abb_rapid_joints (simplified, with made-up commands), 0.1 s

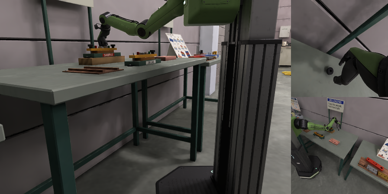R joints 51 40 56 -83 21, 583 -598 932, -17 -12 -98, 63 -78 -1, 26, tips 14 18 124, 15 76 125, 6 44 74, -10 40 66. Torso joints 648. Base. Camera 271 824 944, 2 -97 -24, -100 -2 -2
MoveAbsJ [50.7,39.5,56.1,-83.2,20.8], v10, fine, tool0;
g_MoveTo 26.1;
Set_thumb [14.5,18.5,123.9];
Set_index [14.9,75.6,125.4];
Set_middle [6.4,43.6,74.1];
Set_ring [-10.2,40.0,66.0];
Set_torso [648.0];
Set_base [0.0,0.0,0.0];

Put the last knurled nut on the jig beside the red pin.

MoveAbsJ [48.6,38.5,52.2,-76.6,21.4], v300, fine, tool0;
g_MoveTo 25.9;
Set_thumb [14.6,18.2,123.9];
Set_index [14.9,75.2,125.3];
Set_middle [6.3,43.7,73.7];
Set_ring [-10.2,40.2,65.8];
